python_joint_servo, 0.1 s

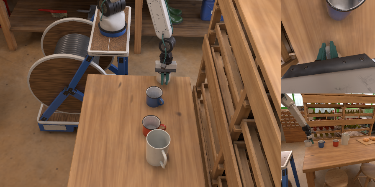R joints 50 30 121 -36 19 73, 551 -475 805, 0 -30 -95, -100 1 0, 13. Camera 394 -1707 2012, 2 69 -73, 100 1 3
arm.servo_j([0.875, 0.516, 2.117, -0.628, 0.335, 1.280])
arm.gripper.move(0.013)

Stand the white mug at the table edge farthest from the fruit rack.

arm.servo_j([0.875, 0.510, 2.117, -0.618, 0.341, 1.270])
arm.gripper.move(0.000)
